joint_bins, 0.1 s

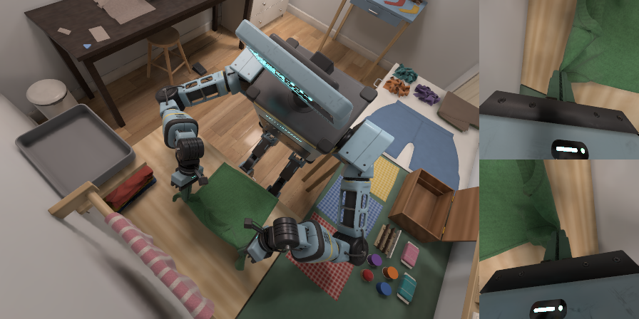R joints 96 37 -62 113 60 -85 -26, 557 -117 914, 42 25 -87, 90 0 43, 3. L joints 83 37 -44 114 56 -93 -37, 559 163 913, 42 -25 -87, -90 -2 -43, 2. Torso joints 373. Base. Camera 693 119 1709, -44 -21 -87, -65 75 14

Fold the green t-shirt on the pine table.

128 128 128 127 128 128 127 12 128 128 128 127 128 128 127 3 128 127 128 128
